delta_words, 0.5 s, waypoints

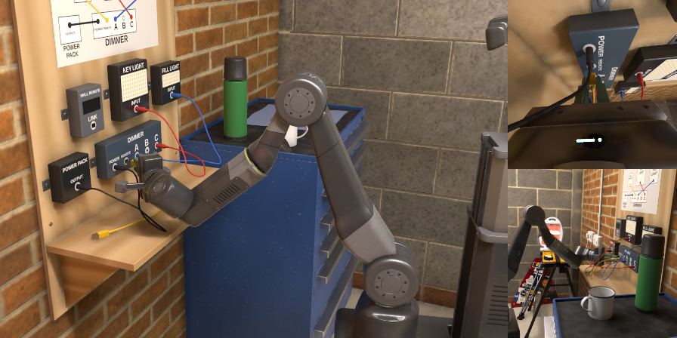R -287 475 1365, -47 -1 88, 1 -100 -1, 13. Base. Camera 589, 0 33 94, 100 -1 0

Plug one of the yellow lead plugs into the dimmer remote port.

R left 14 away 6 tipaway 1 cw 2 close 12 B500500500
